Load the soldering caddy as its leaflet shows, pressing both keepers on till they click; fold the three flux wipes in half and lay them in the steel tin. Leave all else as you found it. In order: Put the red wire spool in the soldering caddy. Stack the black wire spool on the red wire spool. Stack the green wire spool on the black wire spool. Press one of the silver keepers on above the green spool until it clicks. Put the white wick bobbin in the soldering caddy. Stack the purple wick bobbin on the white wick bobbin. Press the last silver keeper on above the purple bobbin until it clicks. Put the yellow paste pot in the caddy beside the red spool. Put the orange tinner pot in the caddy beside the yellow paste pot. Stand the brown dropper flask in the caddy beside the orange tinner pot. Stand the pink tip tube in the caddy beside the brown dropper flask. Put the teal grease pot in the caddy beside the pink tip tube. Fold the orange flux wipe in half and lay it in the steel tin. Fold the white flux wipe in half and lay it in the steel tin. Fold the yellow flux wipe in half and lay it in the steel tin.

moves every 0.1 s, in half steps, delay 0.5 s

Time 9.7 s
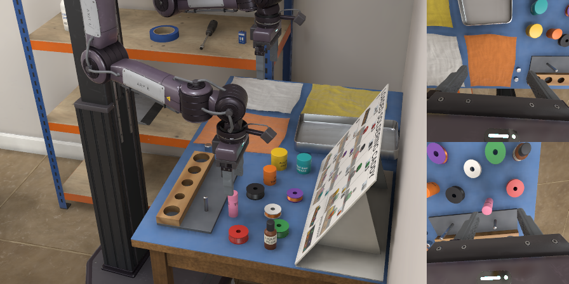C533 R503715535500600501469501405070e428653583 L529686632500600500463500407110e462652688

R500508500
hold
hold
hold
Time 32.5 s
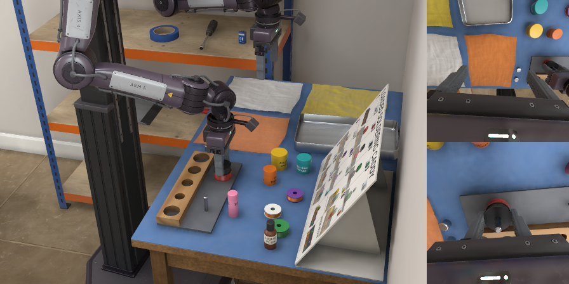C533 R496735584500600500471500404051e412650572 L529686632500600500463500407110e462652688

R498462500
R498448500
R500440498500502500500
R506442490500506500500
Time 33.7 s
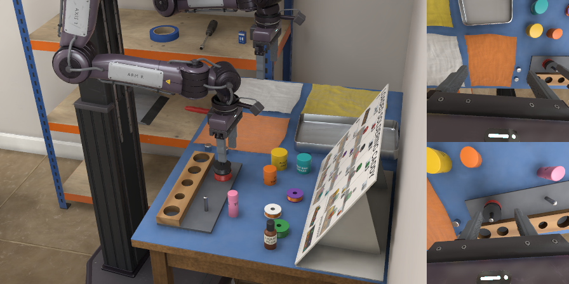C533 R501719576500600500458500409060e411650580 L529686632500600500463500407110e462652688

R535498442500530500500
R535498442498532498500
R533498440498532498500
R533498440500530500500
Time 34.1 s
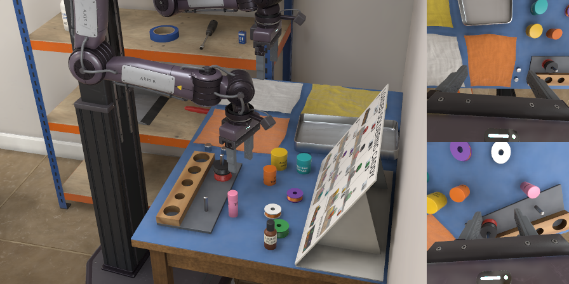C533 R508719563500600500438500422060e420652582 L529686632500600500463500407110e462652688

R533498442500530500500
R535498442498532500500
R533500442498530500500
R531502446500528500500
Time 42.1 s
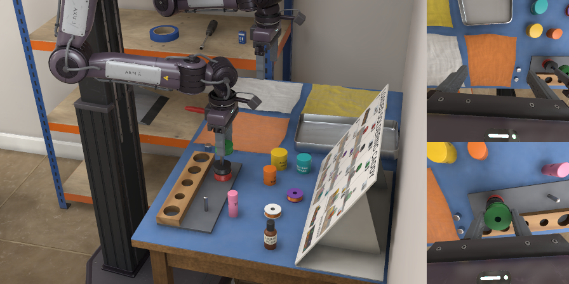C533 R497718582500600500468500405047e409649579 L529686632500600500463500407110e462652688

hold
R498500500
R498502500
R498504500
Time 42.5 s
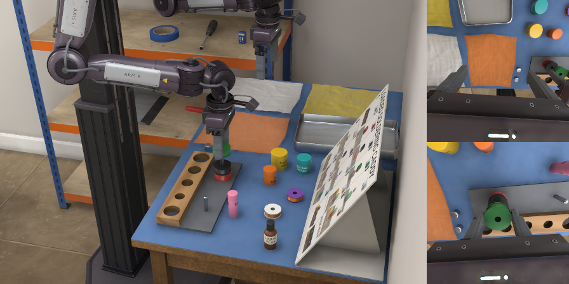C533 R496721584500600500472500404047e408649577 L529686632500600500463500407110e462652688

R498506500
R498506502
R498508502
R498512502
R498514500
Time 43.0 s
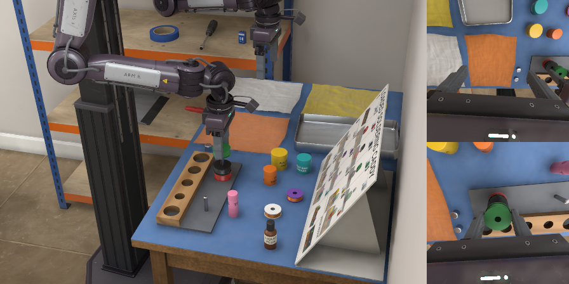C533 R496722584500600500471500404047e408649577 L529686632500600500463500407110e462652688

R498516500e510504490
R498518502
R498518500
R498514502
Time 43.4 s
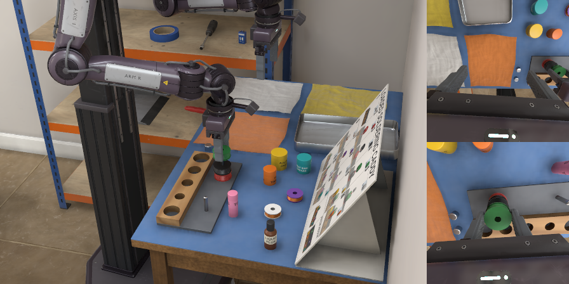C533 R496724584500600500471500404047e408649576 L529686632500600500463500407110e462652688

R498510502
R498506502
hold
hold
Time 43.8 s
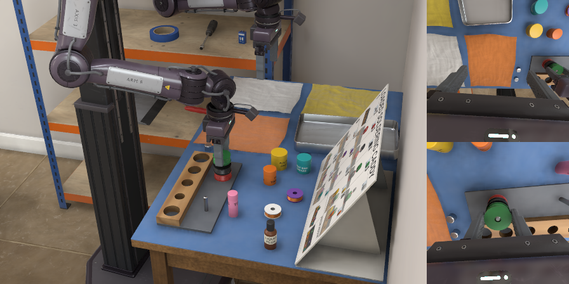C533 R496728583500600500471500404047e410649574 L529686632500600500463500407110e462652688

R498500502500500500513
hold
hold
hold
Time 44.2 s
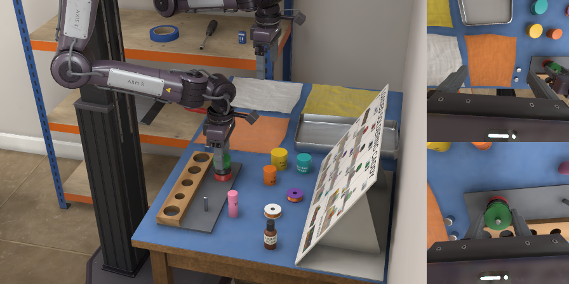C533 R496730584500600500471500404047e411649573 L529686632500600500463500407110e462652688

hold
hold
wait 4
R500498498
hold
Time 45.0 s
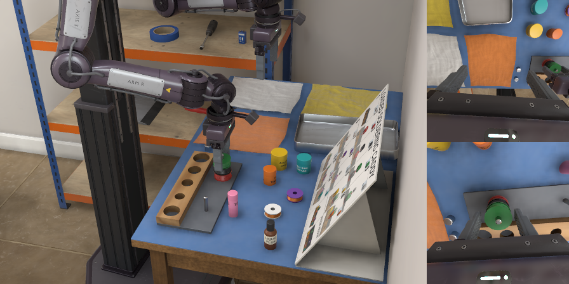C533 R496730584500600500471500404060e411650573 L529686632500600500463500407110e462652688

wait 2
R498492502
R498482502
R498466502
R498456504500500500497
R499456518
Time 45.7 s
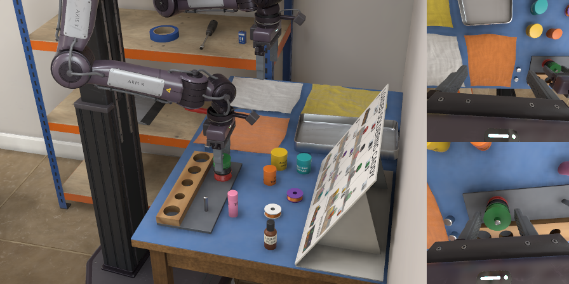C533 R496730583500600500471500404060e411650574 L529686632500600500463500407110e462652688

R500464534
R502480552
R503492566
R501498572
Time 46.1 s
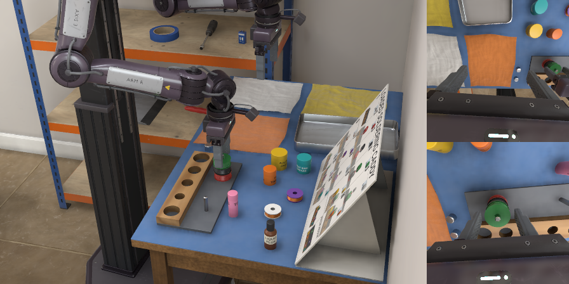C533 R496726583500600500471500404060e410649575 L529686632500600500463500407110e462652688

R501500572
R501500572
R501502570500500500497
R503512558500500500497
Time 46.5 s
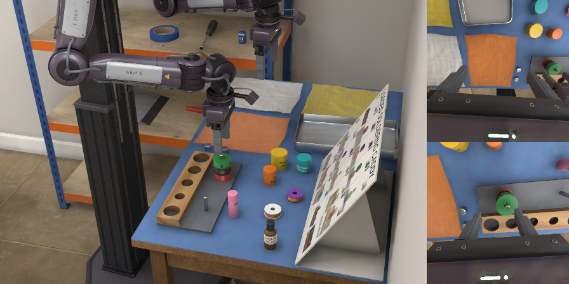C533 R497719590500600500471500404060e409649576 L529686632500600500463500407110e462652688

R502526544
R499540524502500500497
R498544508
R498534502500500498497
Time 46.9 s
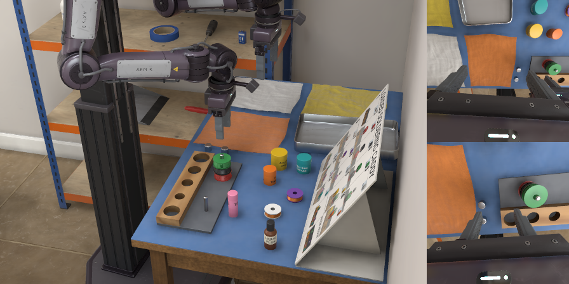C533 R497719606500600500471500404057e415650573 L529686632500600500463500407110e462652688

R498522500500500498500
R498510498500500500497
R498502500
R498500502500500500497
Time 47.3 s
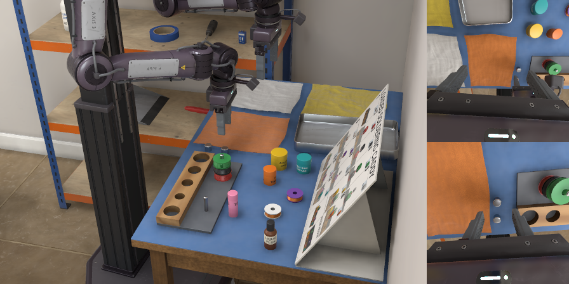C533 R498724616500600500471500404051e421652573 L529686632500600500463500407110e462652688

hold
R498498500500500500496
R498502500
R498508500500500500497
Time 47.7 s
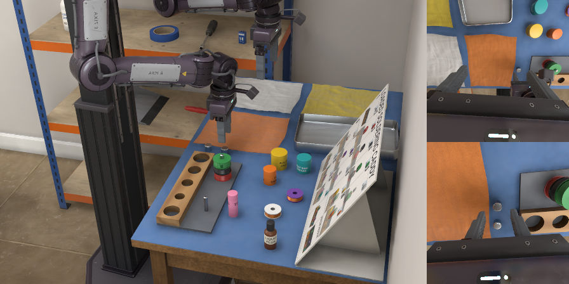C533 R498730616500600500471500404045e422652573 L529686632500600500463500407110e462652688

R498516500
R498524500
R498532502
R500536502
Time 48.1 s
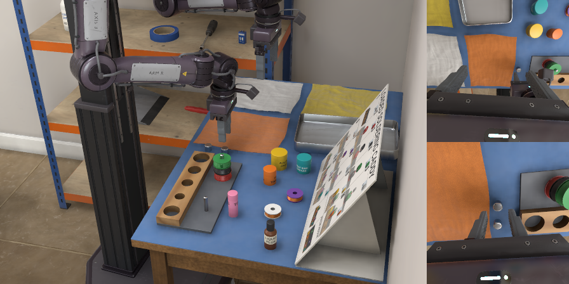C533 R498730616500600500471500404038e422652573 L529686632500600500463500407110e462652688

R500534500
R498528500
R496520500
R498510500
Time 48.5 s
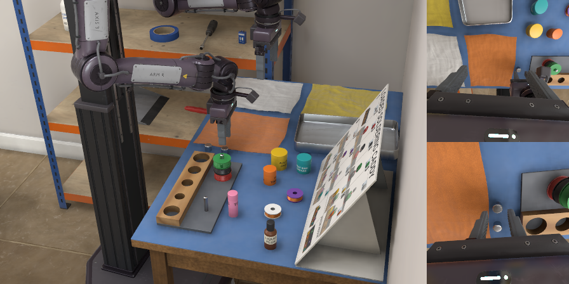C533 R498734616500600500471500404035e423652573 L529686632500600500463500407110e462652688

R500504500
hold
hold
R498498500500500500465
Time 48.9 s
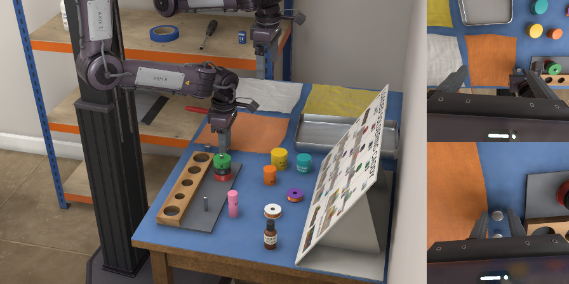C533 R498741616500600500471500404035e426652574 L529686632500600500463500407110e462652688

hold
hold
hold
hold
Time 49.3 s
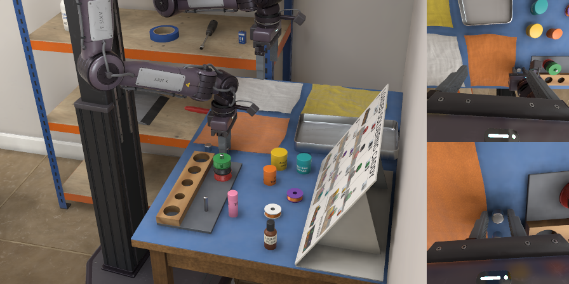C533 R498743616500600500471500404035e427652574 L529686632500600500463500407110e462652688

hold
hold
hold
hold
hold
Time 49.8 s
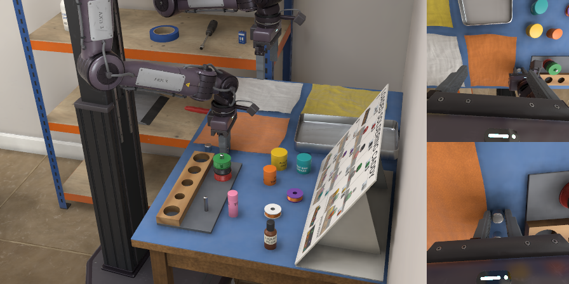C533 R498743616500600500471500404021e426652574 L529686632500600500463500407110e462652688

R498492502
R498484502
R498470500
R498456498
R498442500
R498432500
R498428500
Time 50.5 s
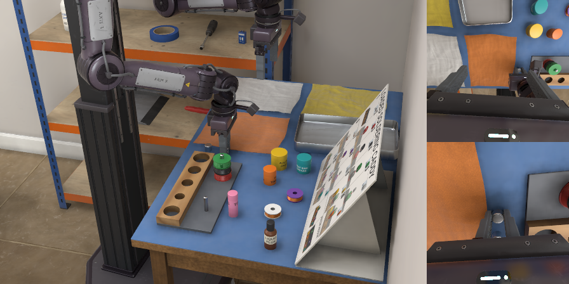C533 R498742616500600500471500404021e426652574 L529686632500600500463500407110e462652688

R498430496500500500500
R499446478
R496466458
R495484440
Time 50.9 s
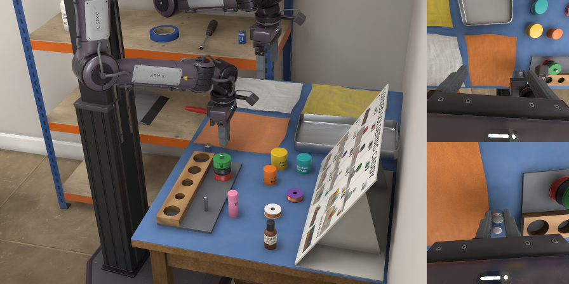C533 R498733616500600500471500404021e423652573 L529686632500600500463500407110e462652688

R495496430
R494500426
R494500426
R495500428
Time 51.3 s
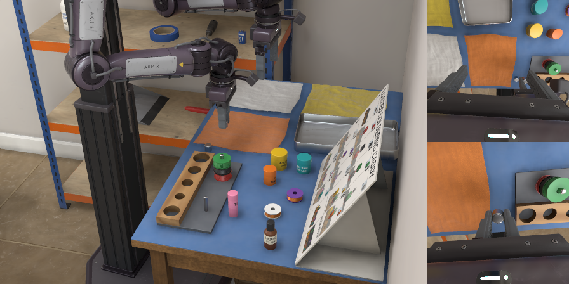C533 R498719614500600500471500404021e418651573 L529686632500600500463500407110e462652688

R495502432
R496512450
R497520472
R499520488
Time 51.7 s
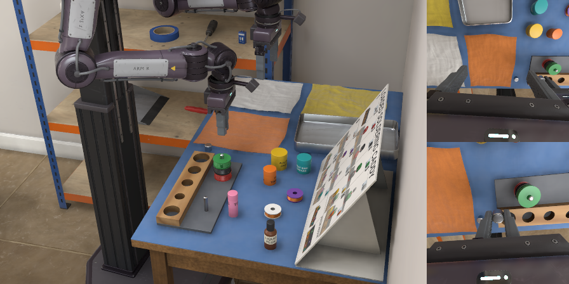C533 R497717599500600500471500404021e411650575 L529686632500600500463500407110e462652688

R500514496
R498508502
R498502502
hold
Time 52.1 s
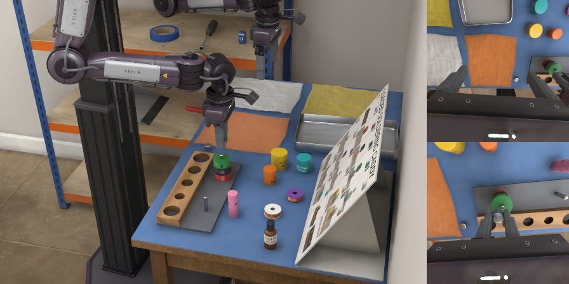C533 R496718585500600500471500404021e408649578 L529686632500600500463500407110e462652688

hold
R498500504
R498502504
R498502502
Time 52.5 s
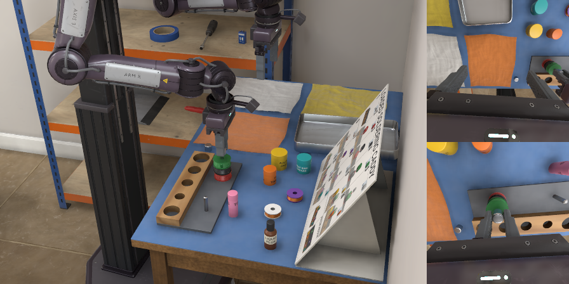C533 R496721583500600500471500404021e408649577 L529686632500600500463500407110e462652688

R498502500
R498504500
R498506500
R498504502
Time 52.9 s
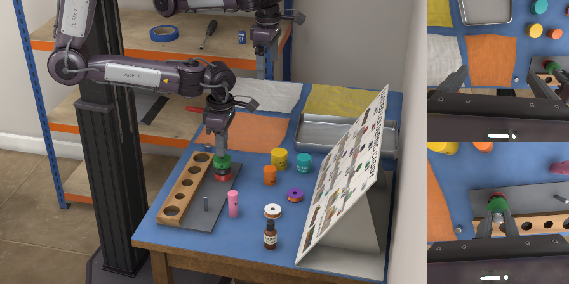C533 R496722584500600500471500404021e408649577 L529686632500600500463500407110e462652688

R498506502
R498506502
R498504502
R498504502
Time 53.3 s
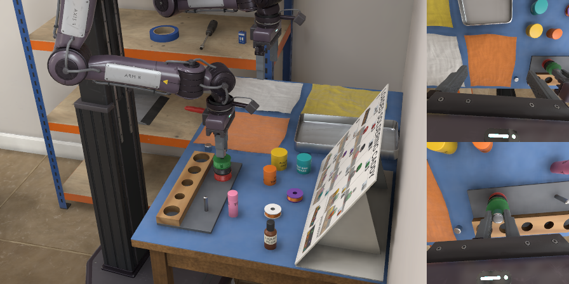C533 R496723584500600500471500404021e408649577 L529686632500600500463500407110e462652688

R498504502
R498504502
R498504502
hold
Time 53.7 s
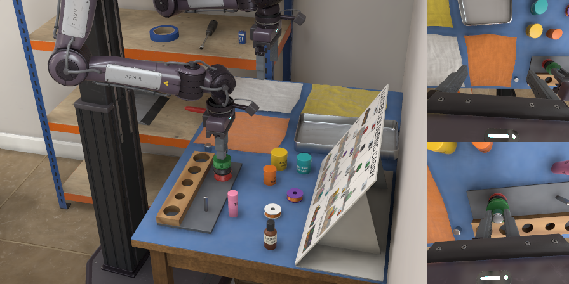C533 R496724583500600500471500404021e409649576 L529686632500600500463500407110e462652688

hold
R498506502
R498508502
R498510502
R498512502
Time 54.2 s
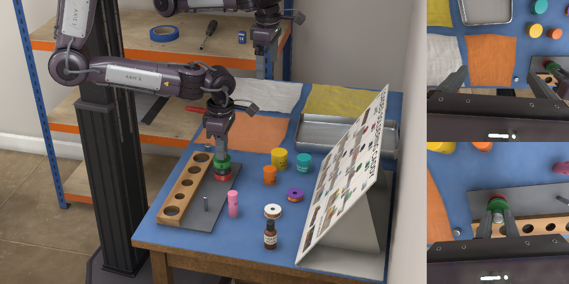C533 R496725584500600500471500404021e409649576 L529686632500600500463500407110e462652688

R498512502
R498514502
Re504500492
hold
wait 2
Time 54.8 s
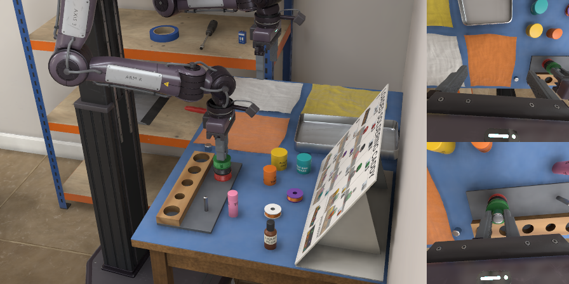C533 R496725583500600500471500404021e409649576 L529686632500600500463500407110e462652688

R498516502
R498518502
R498520502
R498522502
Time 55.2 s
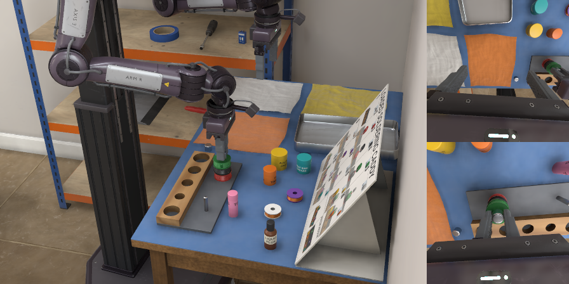C533 R496725583500600500471500404021e410649575 L529686632500600500463500407110e462652687

R498522502
R496522502
R496522502
R496522502
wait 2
